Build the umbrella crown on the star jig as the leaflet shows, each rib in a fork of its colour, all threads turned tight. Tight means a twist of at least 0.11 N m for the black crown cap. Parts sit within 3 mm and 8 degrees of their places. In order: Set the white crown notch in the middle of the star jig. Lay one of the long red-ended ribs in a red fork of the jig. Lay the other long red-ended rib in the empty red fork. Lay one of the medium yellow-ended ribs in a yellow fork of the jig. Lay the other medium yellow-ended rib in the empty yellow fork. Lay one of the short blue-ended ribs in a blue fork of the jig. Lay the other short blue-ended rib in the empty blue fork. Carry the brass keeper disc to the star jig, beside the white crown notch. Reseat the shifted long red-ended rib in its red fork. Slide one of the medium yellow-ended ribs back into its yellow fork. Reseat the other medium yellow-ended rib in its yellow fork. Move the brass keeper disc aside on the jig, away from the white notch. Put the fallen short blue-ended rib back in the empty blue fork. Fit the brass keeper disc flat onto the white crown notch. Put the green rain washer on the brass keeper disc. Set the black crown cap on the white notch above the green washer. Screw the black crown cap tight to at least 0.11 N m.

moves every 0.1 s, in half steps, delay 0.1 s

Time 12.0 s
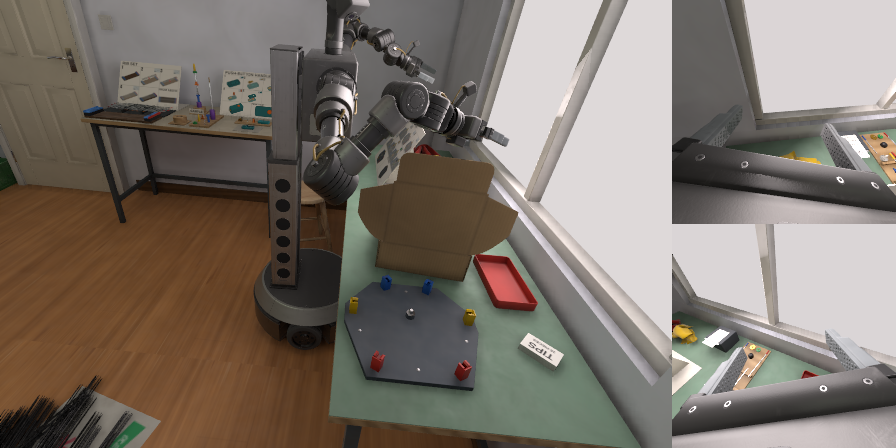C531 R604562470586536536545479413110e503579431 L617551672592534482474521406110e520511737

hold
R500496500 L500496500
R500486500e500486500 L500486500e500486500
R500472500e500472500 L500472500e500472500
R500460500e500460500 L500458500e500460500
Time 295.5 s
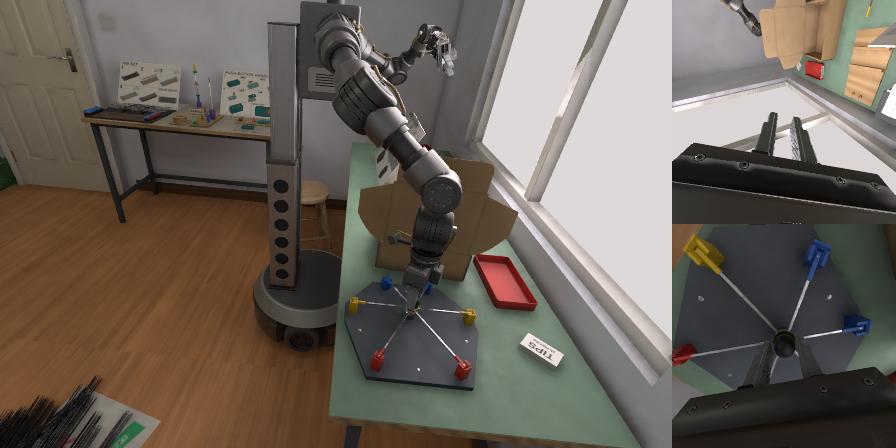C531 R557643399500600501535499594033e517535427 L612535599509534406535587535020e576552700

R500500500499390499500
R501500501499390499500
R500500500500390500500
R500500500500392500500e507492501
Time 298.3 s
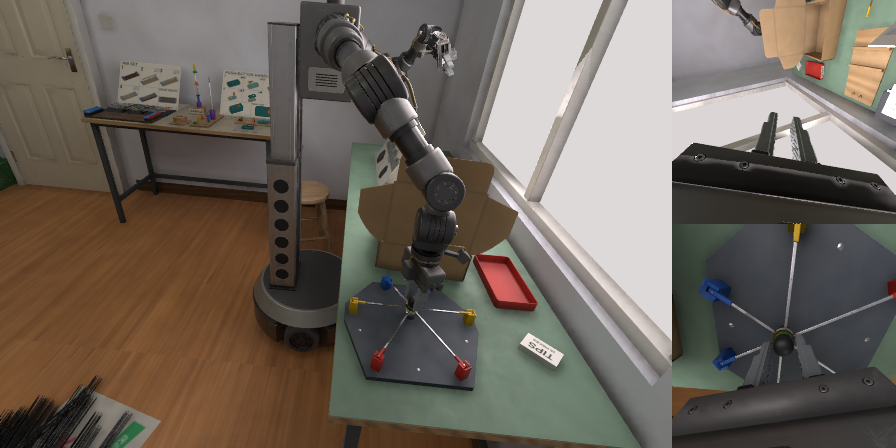C531 R557643399499600500545501411033e522529427 L612535599509534406535587535020e576552700

R500500500500390500500
R500500500501398499500e510490501
R500500500501436499500
hold
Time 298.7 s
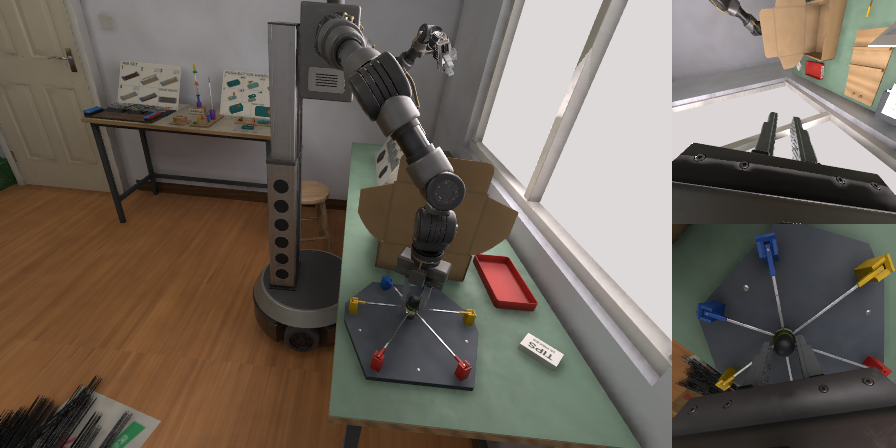C531 R557643399500600501591501458033e524527427 L612535599509534406535587535020e576552700

hold
R499498499500500500488
hold
hold
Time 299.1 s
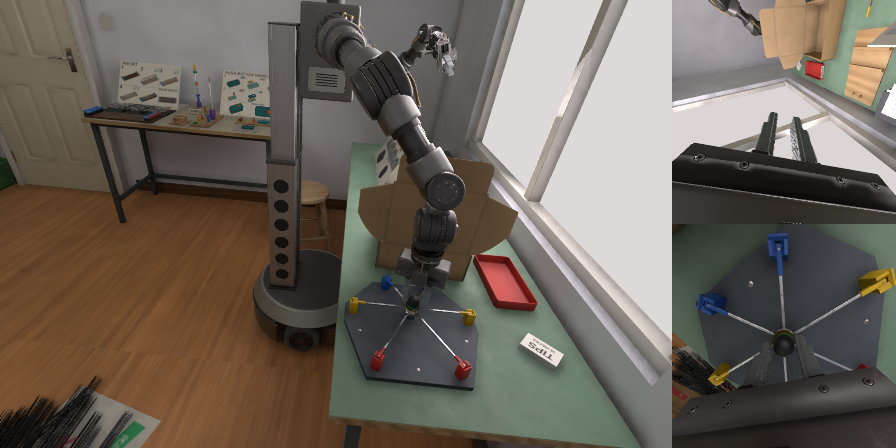C531 R557643399500600501591501459033e524527427 L612535599509534406535587535020e576552700

hold
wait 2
R500500500499500499494
hold
R500500500500500500500
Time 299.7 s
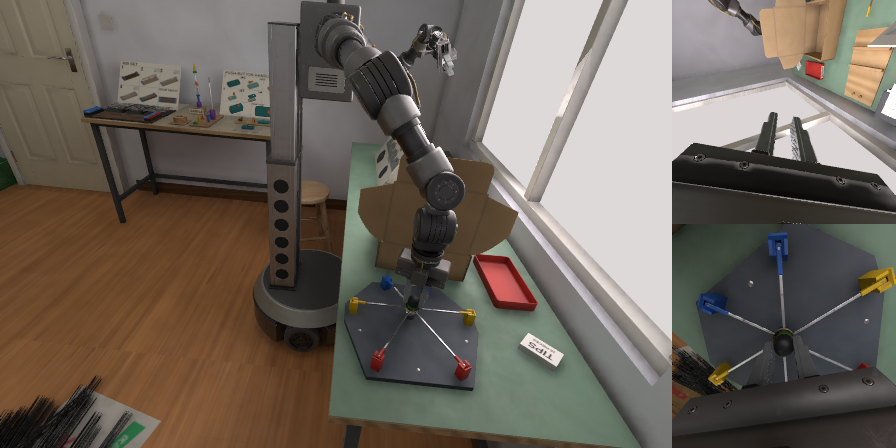C531 R556643399500600500591500459026e523527427 L612535600509534406535587535020e576552700

hold
hold
R500502500500516500500
R500502500500536500500
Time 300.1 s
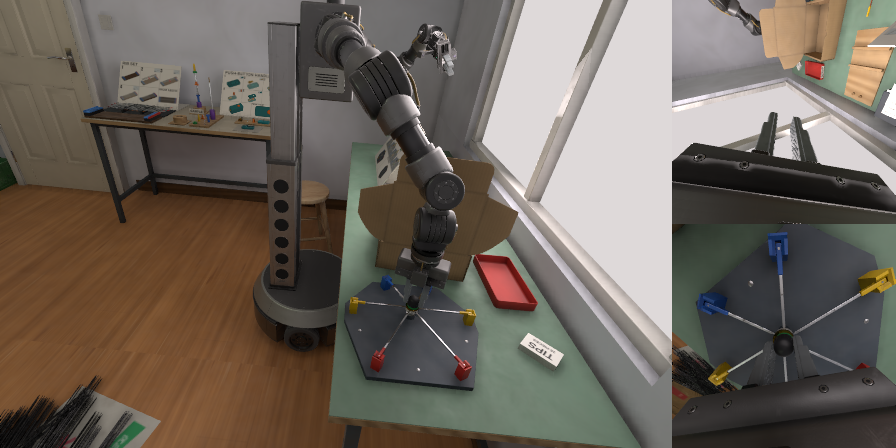C531 R557643399500600500591500458026e523527427 L612535600509534406535587535020e576552700

R500502500500568500500
R500502500500596500500
R500502500500612500500
R500502500500616503500
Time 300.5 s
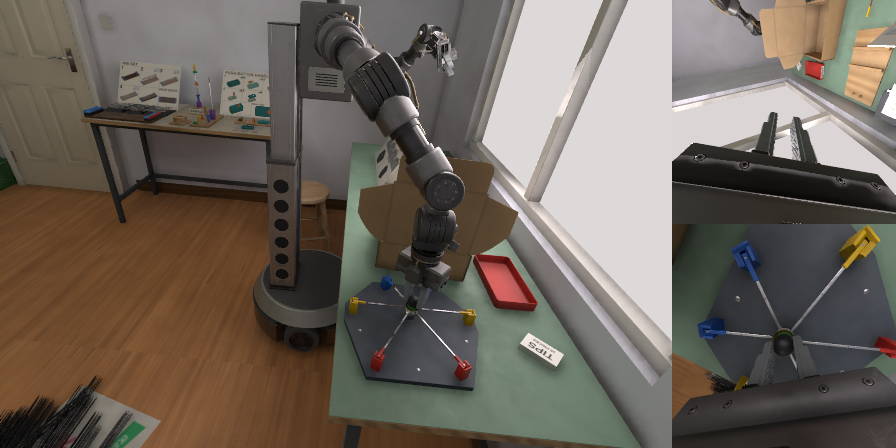C531 R557643399500600500556500417026e522529427 L612535600509534406535587535020e576552700

R500502500500614503500
R500502500500614500500
R500502500500616500500
R500502500500614500500
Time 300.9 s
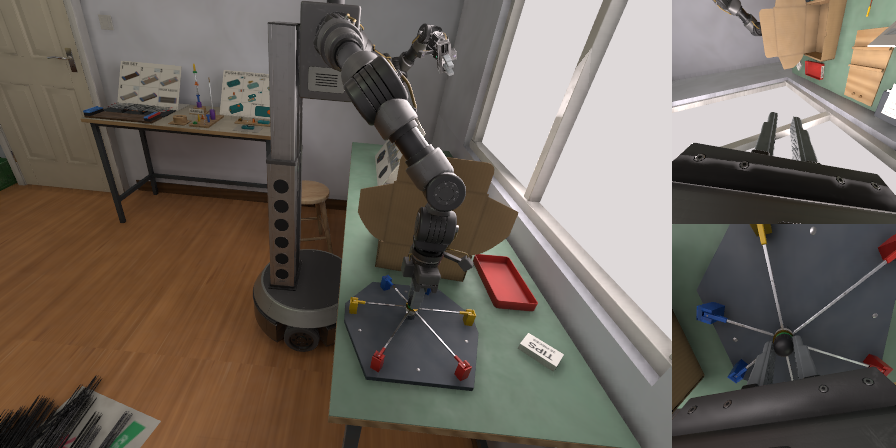C531 R557643399500600501477501403026e521530427 L612535600509534406535587535020e576552700

R500502500500614503500
R500502500500614503500e501504501
R499502501501614501500
R499502501500610500500
